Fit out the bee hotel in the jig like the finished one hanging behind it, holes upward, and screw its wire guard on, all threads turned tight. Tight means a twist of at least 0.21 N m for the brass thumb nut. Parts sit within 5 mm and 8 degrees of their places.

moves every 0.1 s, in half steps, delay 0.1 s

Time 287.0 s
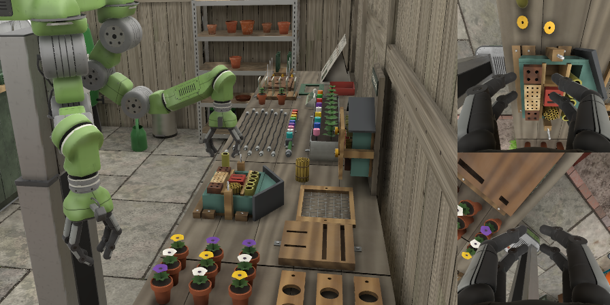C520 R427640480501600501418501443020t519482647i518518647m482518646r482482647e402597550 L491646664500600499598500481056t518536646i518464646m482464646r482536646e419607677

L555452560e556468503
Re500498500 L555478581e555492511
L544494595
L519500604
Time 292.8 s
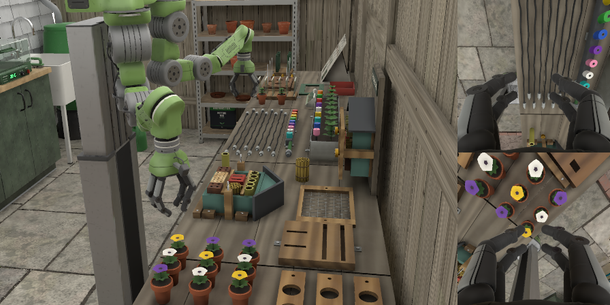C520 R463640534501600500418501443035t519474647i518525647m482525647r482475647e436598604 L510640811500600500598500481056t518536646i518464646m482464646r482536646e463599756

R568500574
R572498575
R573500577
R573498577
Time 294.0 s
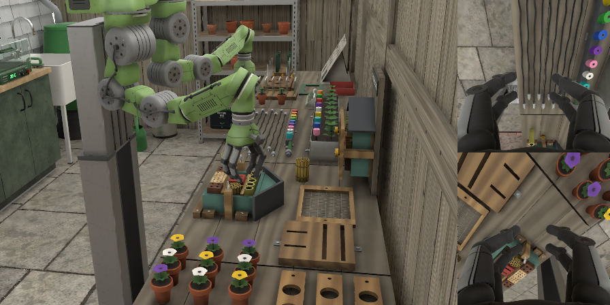C520 R511639588500600500418500443042t519471647i518529647m482529647r482471647e446603621 L511640812500600500598500481056t518536646i518464646m482464646r482536646e463599755

R518498602
R505498605
R491500606
R480500604
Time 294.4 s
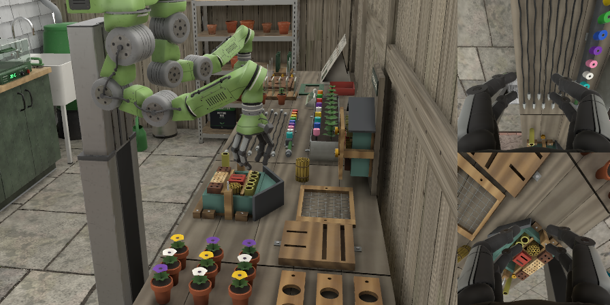C520 R513639611501600500418500443042t519471647i518529647m482529647r482471647e442604628 L511640812500600500598500481056t518536646i518464646m482464646r482536646e463599755

R472500604
R469500602
R469500602
R469500602
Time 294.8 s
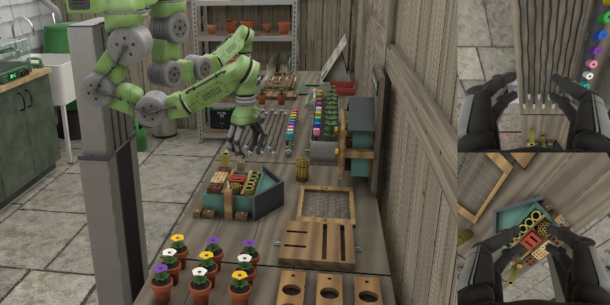C520 R507639634501600499418501443042t519471647i518529647m482529647r482471647e435605633 L510640812500600500598500481056t518536646i518464646m482464646r482536646e463599756

R469500602
R469498602
R469498602
R469500602
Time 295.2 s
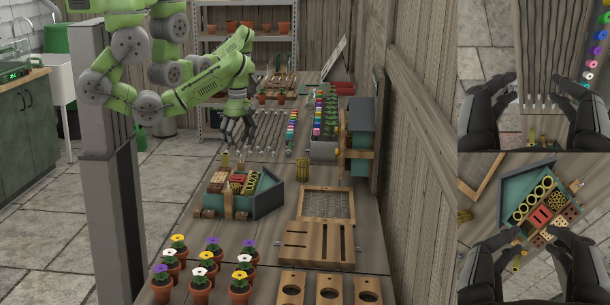C520 R502639653501600499418500443042t519471647i518529647m482529647r482471647e432605635 L511640812500600500598500481056t518536646i518464646m482464646r482536646e463599756

R469500602
R469500602
R472498604
R472500604
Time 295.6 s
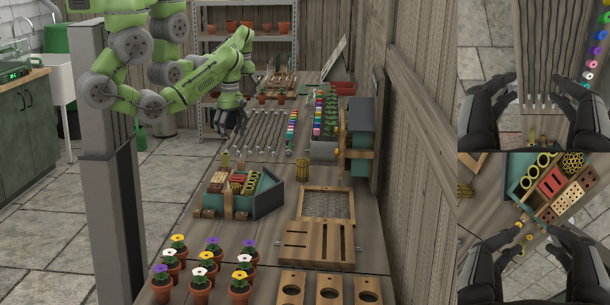C520 R496639676501600499418500443042t519471647i518529647m482529647r482471647e434605640 L511640812500600500598500481056t518536646i518464646m482464646r482536646e463599756

R471508602
R471520598e520512541 Le500498500
R473538589
R477560578e511528533 Le500498500
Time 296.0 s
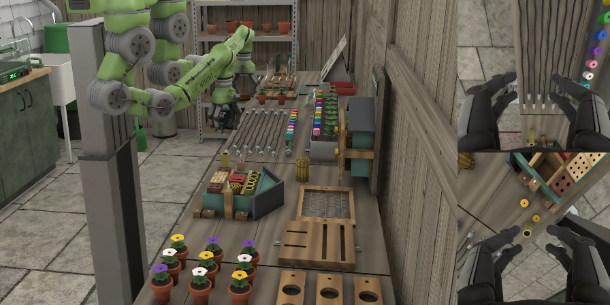C520 R490643698501600499418500443042t519471647i518529647m482529647r482471647e438608648 L511640812500600500598500481056t518536646i518464646m482464646r482536646e463599755

R485576556
R490582533
R496566513
R499544504
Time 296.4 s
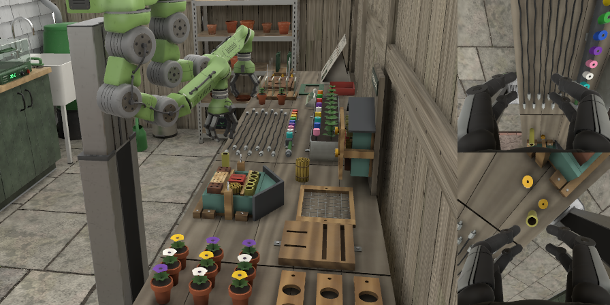C520 R487659708500600499418500443042t519471647i518529647m482529647r482471647e439616651 L511640812500600500598500481056t518536646i518464646m482464646r482536646e463598755

R500520500502500500500
L498498498
hold
hold
